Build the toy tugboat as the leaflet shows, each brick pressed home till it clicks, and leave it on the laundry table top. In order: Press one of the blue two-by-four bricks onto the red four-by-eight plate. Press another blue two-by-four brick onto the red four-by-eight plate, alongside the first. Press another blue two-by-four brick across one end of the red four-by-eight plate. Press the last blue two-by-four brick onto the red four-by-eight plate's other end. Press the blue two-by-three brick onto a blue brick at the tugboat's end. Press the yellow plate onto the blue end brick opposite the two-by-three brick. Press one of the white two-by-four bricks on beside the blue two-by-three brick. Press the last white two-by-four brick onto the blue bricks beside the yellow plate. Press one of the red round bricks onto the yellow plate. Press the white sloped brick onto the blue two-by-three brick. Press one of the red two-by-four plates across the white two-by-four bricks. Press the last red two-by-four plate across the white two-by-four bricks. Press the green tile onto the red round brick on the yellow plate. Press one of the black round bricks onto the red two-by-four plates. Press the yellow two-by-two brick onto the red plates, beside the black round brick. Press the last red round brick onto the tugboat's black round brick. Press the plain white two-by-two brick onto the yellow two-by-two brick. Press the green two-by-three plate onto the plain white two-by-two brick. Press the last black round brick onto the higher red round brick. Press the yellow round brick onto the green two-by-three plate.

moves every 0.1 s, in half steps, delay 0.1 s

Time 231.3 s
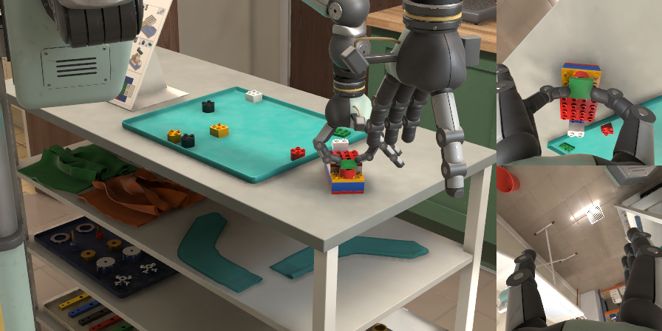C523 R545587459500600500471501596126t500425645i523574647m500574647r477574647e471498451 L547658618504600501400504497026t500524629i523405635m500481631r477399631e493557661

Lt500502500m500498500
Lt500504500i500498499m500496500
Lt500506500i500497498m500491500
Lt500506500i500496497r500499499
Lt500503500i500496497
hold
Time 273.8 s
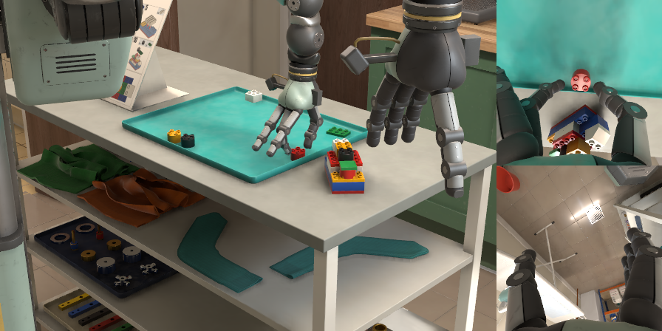C523 R545587460500600500471501596126t500425645i523574647m500574647r477574647e471497450 L525664655496600496575505566041t500530645i523399631m500471647r477397629e475550688

L496512502
hold
hold
hold
Lt500496500i500498498m500504500
Lt500494500m500506500
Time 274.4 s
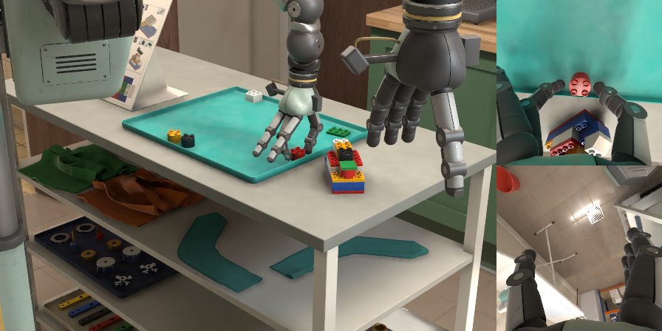C523 R545587459500600500471501596126t500425645i523574647m500574647r477574647e471497450 L525666655496600496575505566041t500530645i523399631m500471647r477397629e475551688

hold
Lt500494500i500498498m500506500
Lt500494500m500506500
Lt500496499i500498498m500506498r500501501
Lt500492497i500501500m500513495r500505505
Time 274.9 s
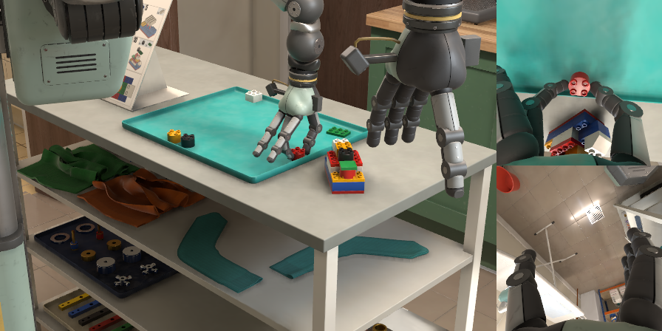C523 R545587459500600500471501596126t500425645i523574647m500574647r477574647e471497450 L525666655496600496575505566028t500524646i523400631m500478647r477397629e475551688

Lt500488495i500504503m500520492r500506505
Lt500487495i500506504r500506505
Lt500486495i500505503m500520493r500506505
Li500503502r500506505
Lt500487496r500507505
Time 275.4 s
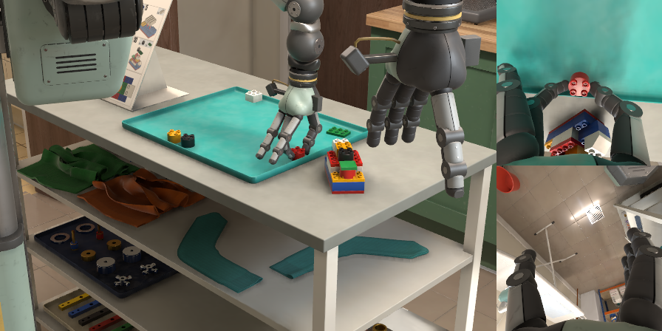C523 R545587459500600500471501596126t500425645i523574647m500574647r477574647e471497450 L525666655496600496575505566026t500523645i523411640m500479646r477404635e475551688

hold
L498490500
L498474500i500498499r500504502
L502454496500504498500r500505503
L507438488500508500500
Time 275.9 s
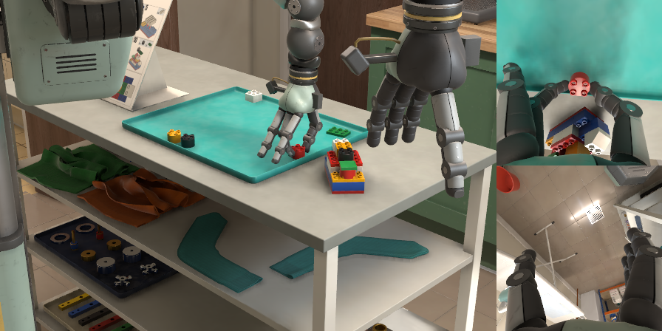C523 R545587460500600500471501596126t500425645i523574647m500574647r477574647e471497450 L525663655496600497575505566026t500523645i523413642m500479646r477413641e474548689

L517434475500516500500r500505503
L522446465500528500500
L528460457500534500500
L534470454500536500500
L534474452500536500500e541478444
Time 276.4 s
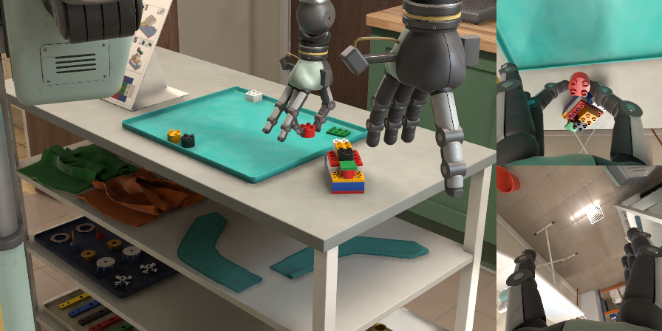C523 R545587459500600500471501596126t500425645i523574647m500574647r477574647e471497450 L531649646496600497588505548026t500523645i523412640m500479646r477418644e480540681

L534476452500536500500
L536480450500536500500
L536484450500536500500
L536488448500534500500
L534498450498530500500
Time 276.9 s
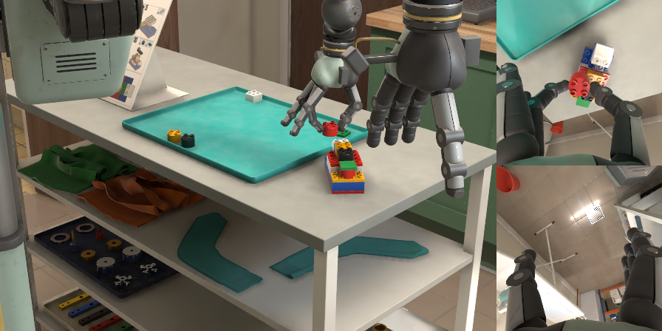C523 R545587459500600499471501596126t500425645i523574647m500574647r477574647e471497450 L542643632495600500599505515026t500523645i523412640m500479646r477418644e490536665

L524510463498522498500
L511520483500510498500
L502520498
hold
hold
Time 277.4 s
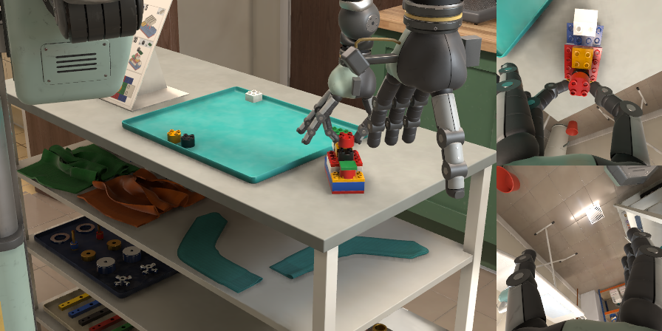C523 R545587459500600500471501596126t500425645i523574647m500574647r477574647e471497450 L547647626495600500600505502026t500523645i523412640m500479646r477418644e493539659

hold
hold
hold
hold
hold
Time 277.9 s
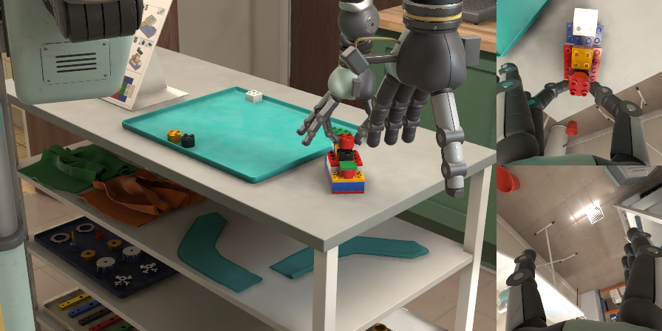C523 R545587459500600500471501596126t500425645i523574647m500574647r477574647e471497450 L547647626495600500600505502026t500523645i523412640m500479646r477418644e493539659

L496500502
L498502500502500502500
L498506500
L498508500500500500500
L496510500
L496508500
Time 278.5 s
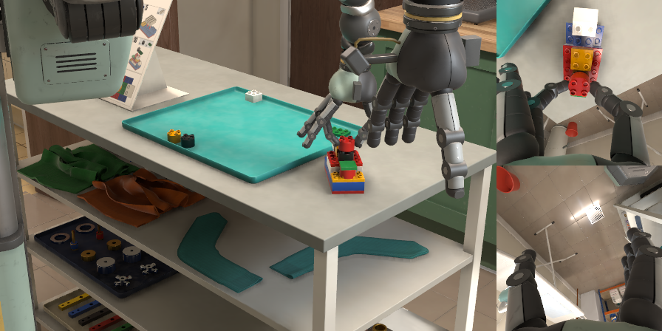C523 R545587459500600500471500596126t500425645i523574647m500574647r477574647e471497450 L547649625494600501600506502026t500523645i523412640m500479646r477418644e494540658

L496510502
L496514502
L496514502
hold
L496502502
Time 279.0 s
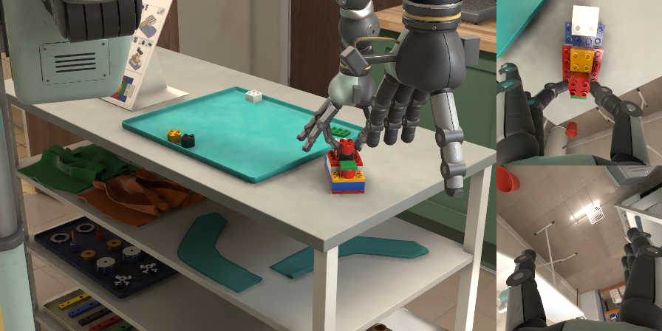C523 R545587459500600500471501596126t500425645i523574647m500574647r477574647e471497450 L547650625495600501600505502025t500522645i523412640m500479646r477418644e494541658

L496498502
L496498502
hold
hold
L496506500t500484494i500499499m500524490r500500499
L496514500t500476490m500535483r500499499
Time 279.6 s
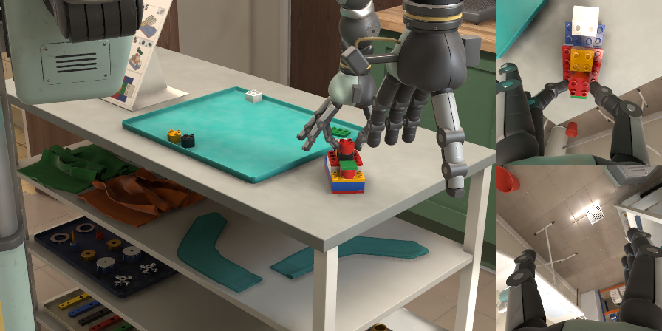C523 R545587459500600500471501596126t500425645i523574647m500574647r477574647e471497450 L547650626495600501600505502026t500523645i523412640m500479646r477418644e494541658

L496518500t500475489m500538481r500501500
L496522500t500474488i500502501m500539479r500503501
L496522502t500473488i500504502m500540478
L496520502t500473488i500505503m500541477r500503501
L494510502t500472487i500505502m500543475
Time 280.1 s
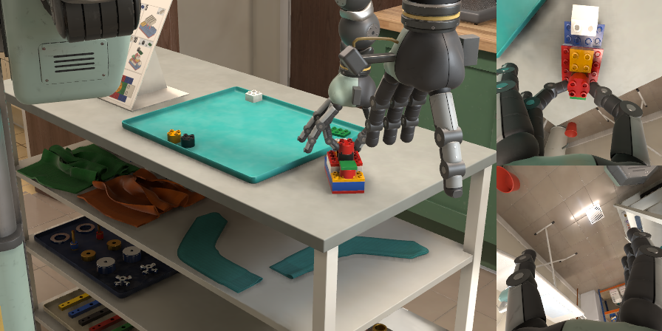C523 R545587459500600500471501596126t500425645i523574647m500574647r477574647e472497450 L547651625495600501600505503024t500520643i523414642m500479646r477421645e494542658

L494500502i500504502m500544474
L494500502t500471486i500503502m500545473
Li500504502
hold
L496500500i500501500m500544474
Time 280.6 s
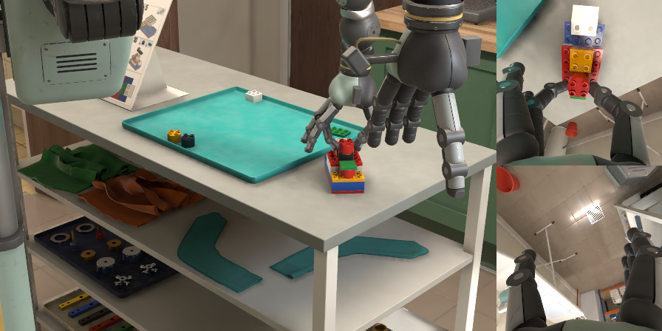C523 R545587459500600500471501596126t500425645i523574647m500574647r477574647e471497450 L547650626495600500600505502024t500521644i523421645m500479646r477422645e494542658

Li500501500
Lt500478491m500535483
Lt500492498m500513496
Lt500501500m500501500
Lm500499500
Lt500501500i500499500
hold
Lt500502500m500498500
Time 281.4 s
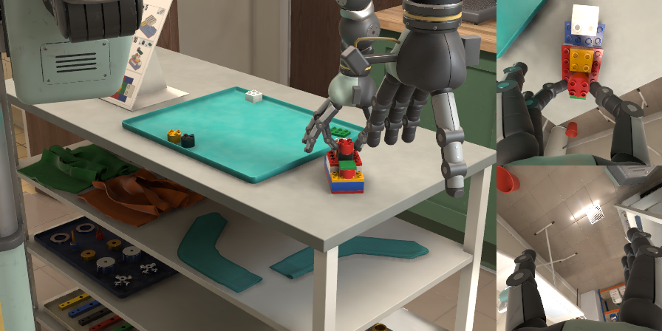C523 R545587459500600500471501596126t500425645i523574647m500574647r477574647e471497450 L547651625494600501600506502029t500523644i523421645m500476647r477422645e494542658

Lt500506500i500493496m500495500r500492496
Lt500508501i500486492m500494500r500486493
Lt500506501i500483489m500496500r500486492
Lt500503501i500487491m500499500r500487491
Lt500501500i500490492r500488491
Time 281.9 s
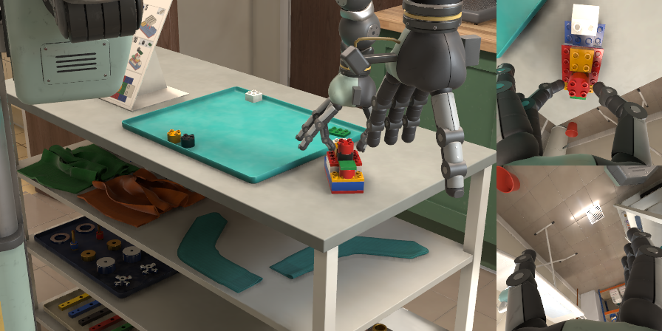C523 R545587459500600500471501596126t500425645i523574647m500574647r477574647e471497450 L547651625494600501600506502041t500530645i523405635m500471647r477407637e494542658

Li500493494
Lr500494495
Li500497498
hold
hold
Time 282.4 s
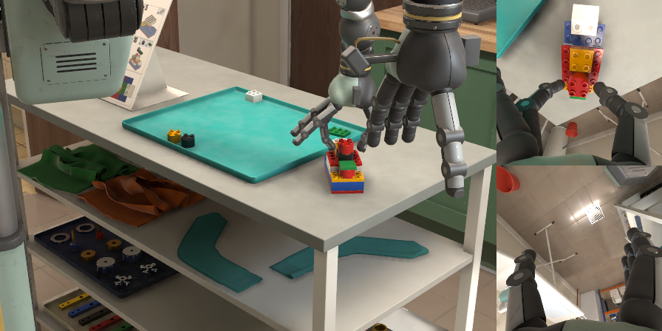C523 R545587459500600500471501596126t500425645i523574647m500574647r477574647e471497450 L547651625494600501600506502041t500530645i523397629m500471647r477398629e494542658

L496482504t500501500
L493468514
L482466543500494500500
L471476573500484500500e470478553
L466488594500468500500e461488568
